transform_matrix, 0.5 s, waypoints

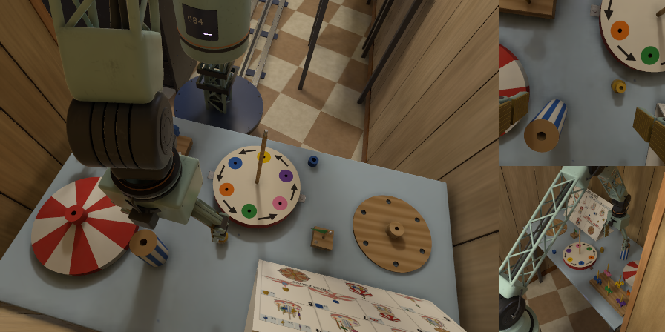R 847 204 137, 0 0 -100, 0 100 0, 160. Camera 994 367 733, -48 -8 -88, -25 97 5
matrix: -1.000 0.000 -0.002 0.847 0.000 1.000 -0.001 0.204 0.002 -0.001 -1.000 0.137; gripper: 0.160

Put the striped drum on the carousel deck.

matrix: -1.000 0.000 0.000 0.895 0.000 1.000 0.000 0.151 0.000 0.000 -1.000 0.134
